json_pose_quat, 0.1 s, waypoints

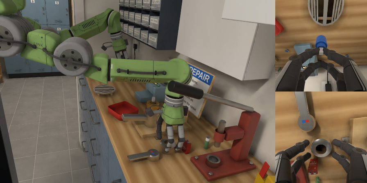R 612 -237 35, 0 0 -100, -8 100 0, 54, tips 18 -35 147, 18 35 146, -18 35 147, -18 -35 146. L 508 277 159, 29 2 -96, -6 100 0, 4, tips 18 10 146, 18 -10 146, -18 -5 145, -18 5 145. Base. Camera 379 -820 477, 17 90 -39, 98 -16 6
{"right": {"position": [0.612, -0.237, 0.035], "rotation": [0.001, -0.042, 0.999, -0.001], "gripper": 0.054, "thumb": [0.018, -0.035, 0.147], "index": [0.018, 0.035, 0.146], "middle": [-0.018, 0.035, 0.147], "ring": [-0.018, -0.035, 0.146]}, "left": {"position": [0.508, 0.277, 0.159], "rotation": [0.149, -0.030, 0.988, 0.005], "gripper": 0.004, "thumb": [0.018, 0.010, 0.146], "index": [0.018, -0.010, 0.146], "middle": [-0.018, -0.005, 0.145], "ring": [-0.018, 0.005, 0.145]}, "base": [0.000, 0.000, 0.000]}

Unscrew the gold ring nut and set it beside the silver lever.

{"right": {"position": [0.611, -0.234, 0.075], "rotation": [0.000, 0.037, 0.999, -0.001], "thumb": [0.019, -0.035, 0.146], "middle": [-0.018, 0.035, 0.146], "ring": [-0.018, -0.035, 0.147]}, "left": {"rotation": [0.149, -0.032, 0.988, 0.004], "gripper": 0.000, "thumb": [0.018, -0.012, 0.135], "index": [0.018, 0.023, 0.125], "middle": [-0.018, 0.022, 0.128], "ring": [-0.018, -0.022, 0.128]}}
